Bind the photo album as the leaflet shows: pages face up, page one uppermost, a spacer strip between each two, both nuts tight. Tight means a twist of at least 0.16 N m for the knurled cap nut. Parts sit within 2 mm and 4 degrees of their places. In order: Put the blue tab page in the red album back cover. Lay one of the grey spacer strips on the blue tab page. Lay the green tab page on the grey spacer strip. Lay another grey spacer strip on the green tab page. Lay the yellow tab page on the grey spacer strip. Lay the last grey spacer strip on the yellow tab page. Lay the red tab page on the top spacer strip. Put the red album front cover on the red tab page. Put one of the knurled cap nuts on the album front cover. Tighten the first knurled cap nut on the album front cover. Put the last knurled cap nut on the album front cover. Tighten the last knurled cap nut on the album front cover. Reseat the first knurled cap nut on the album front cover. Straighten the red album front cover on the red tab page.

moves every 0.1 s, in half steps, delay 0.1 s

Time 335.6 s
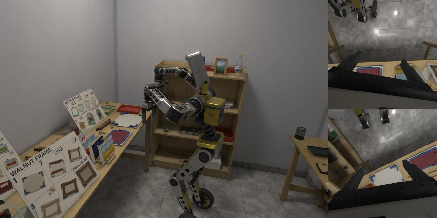C521 R495638696500600500454500411110e546594745 L483651603500600500455500411110e522614545

hold
L499502502
L497506508507500497500
L494512520516500494500e487528501
L488518535523502491500e473548504
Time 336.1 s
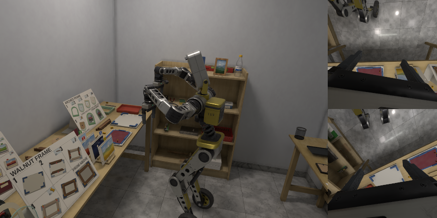C521 R495638696500600500454500411110e546594745 L483651604501600502455502411110e522615545

L485522550527506489500e460560509
L484524567531508487500
Re498500499 L483520583532512485500e443562531
L486518592529516486500e436554541
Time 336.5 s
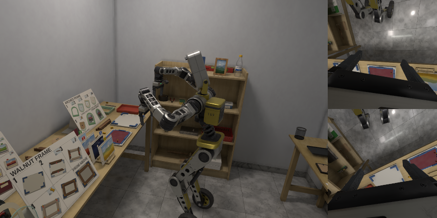C521 R495637696500600500454500411110e546594745 L480657617512596525452527416110e514627547

L491510595523518487500e435540550
L498504593518518488500e440532554
L500498582514516493500e449516550
L504500565511514495500e462506542
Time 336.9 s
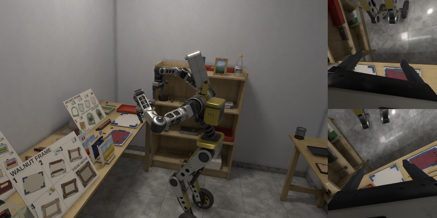C521 R495637696500600500454500411110e546594745 L478658636524590537446544428110e499637559

L504498544505510496500e473506533
L502498523503504499500e487500515
L500500507
hold
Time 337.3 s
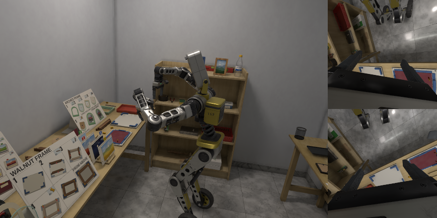C521 R494638696500600500454500411110e546594745 L478658646530587539442549435110e493638566

hold
hold
hold
R492502504501496506500
R478502514505492513500
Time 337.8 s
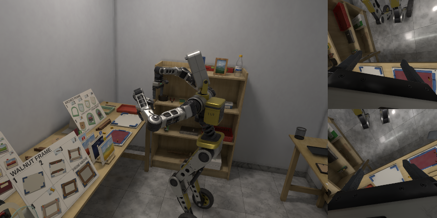C521 R494638696499600500455500411110e546594745 L478658646529587539442549435110e493638566

R463502526509484523500e512492508
R447500536514474533500e518486512
R433494546521466541500e522486517
R423484557528458548500e527484521
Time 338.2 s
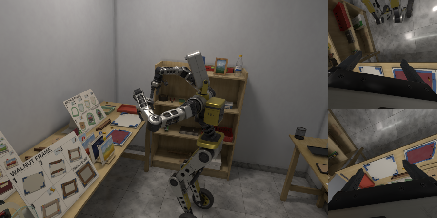C521 R485638702478597507469500405110e548592747 L479658646529587539442549435110e493638566

R420470562538446552500e534482525
R421456560551438553500e537480525
R427444555561432553500e539480524
R439436544571426548500e543482526
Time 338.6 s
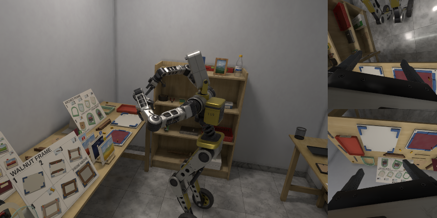C521 R467630715438577518507528404110e555589752 L479658646529587539442549435110e493638566

R456434530579424544500e544484527
R472438513584424540500e547486527
R491448496586426536500e547488524
R507462483587432532500e545492523
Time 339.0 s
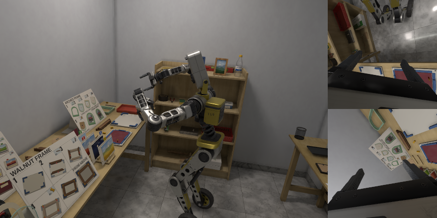C521 R459617721410542509534582453110e565585758 L479658646529587539442549435110e493638566

R520476475583436527500e542494521
R526492472575442521500e538496518
R531502472564450519500e532498517
R531508475554460517500
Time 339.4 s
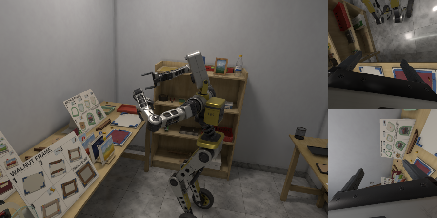C521 R463613715405526484522595524110e574583762 L479658646529587539442549435110e493638566

R528510480541468511500
R519510486527478506500
R510504492514488504500
hold
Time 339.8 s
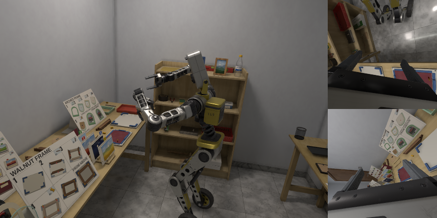C521 R469615711408525471506585553110e579583764 L479658646529587539442549435110e493638566

hold
hold
R500498500 L500498500
R500488500e499484497 L500488500e500486500
R500472500e499470497 L500472500e500472500
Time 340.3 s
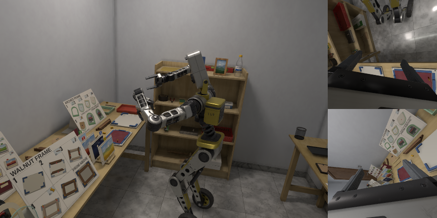C521 R469614711408525470505585553110e579584765 L479658646529587539442549435110e493638566

R500464500e500464500 L500464500e500462500
R500468500e499468502 L500468500e500466500
R500482500e499480502 L500482500e500480500
Re500496500
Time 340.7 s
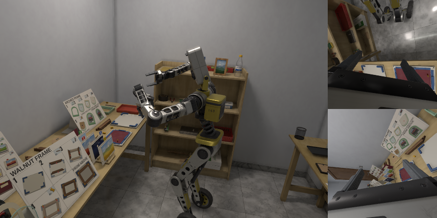C521 R469607711408525470505585553110e579576764 L478650646529587539442549435110e493631566

hold
hold
hold
hold
B503500501
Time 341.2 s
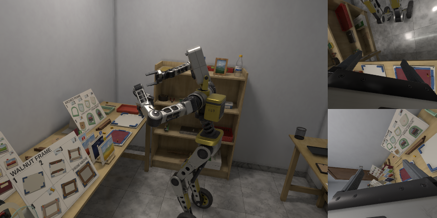C521 R469607711408525470505585553110e579576764 L479651646529587539442549435110e493631566

B511500505
B522500510
B532500515
B542501519
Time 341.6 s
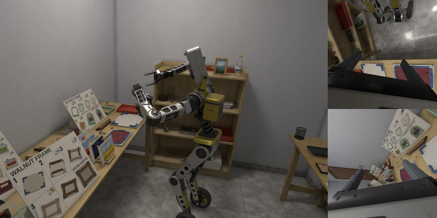C521 R464607711408524469504585553110e573576767 L475650646528587540443549434110e490631566

B550501522
B556501525
B560502527
R498500499 B564502529
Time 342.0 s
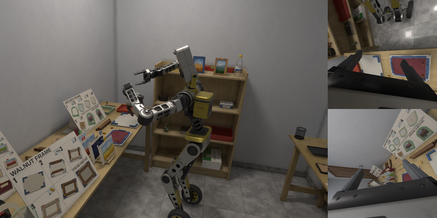C521 R441607712411525463501585553110e546576774 L456650648526587541448549430110e477631569

B565502530
B565502529
L501500498 B562501528
B558501526
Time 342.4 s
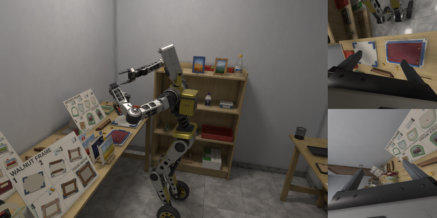C521 R410607710414525455496585553110e509576782 L431651648522587544454549426110e459631571

B553501524
B546501521
B537501517
R504498501 L502498501 B527501512
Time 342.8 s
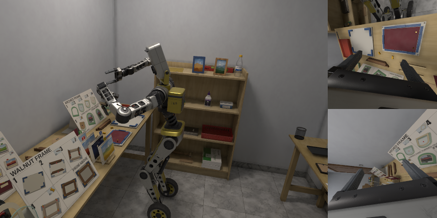C521 R387607707418525449493585553110e478576786 L412651647519587545459549423110e444631572

R504498501 B516500507
B506500503
hold
hold
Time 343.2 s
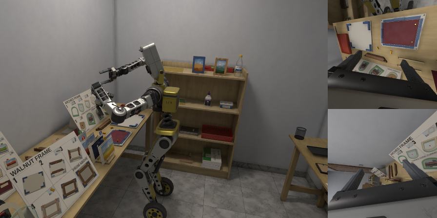C521 R376607705419525446491585552110e468576787 L403651646518587546462549421110e439631572

hold
hold
hold
hold
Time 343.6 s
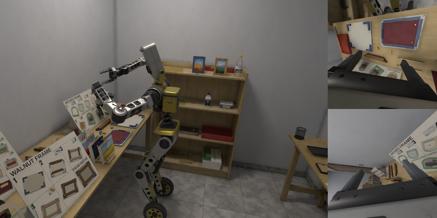C521 R376607705419525446491585552110e468576787 L403650646517587546462549421110e439631572

B500500503
B500500513
B500500527
R499500497 B500500541
L499500497 B500500552
